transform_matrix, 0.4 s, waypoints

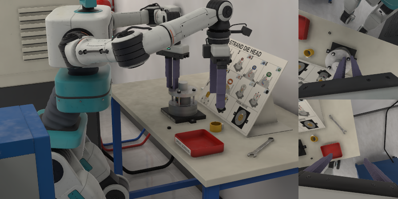R 479 -345 224, 0 0 -100, 0 -100 0, 128. L 373 109 122, -1 0 -100, -74 67 0, 19. Base. Camera 255 -1767 706, 1 95 -32, 100 -2 -2
right matrix: 1.000 -0.001 0.000 0.479 -0.001 -1.000 0.000 -0.345 0.000 0.000 -1.000 0.224; gripper: 0.128
left matrix: -0.672 -0.740 -0.005 0.373 -0.740 0.672 -0.002 0.109 0.005 0.003 -1.000 0.122; gripper: 0.019
base: 0.000 0.000 0.000

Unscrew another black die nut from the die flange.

right matrix: 1.000 -0.001 0.000 0.479 -0.001 -1.000 0.000 -0.345 0.000 0.000 -1.000 0.225
left matrix: -0.993 0.119 -0.002 0.373 0.119 0.993 -0.002 0.109 0.002 -0.002 -1.000 0.122
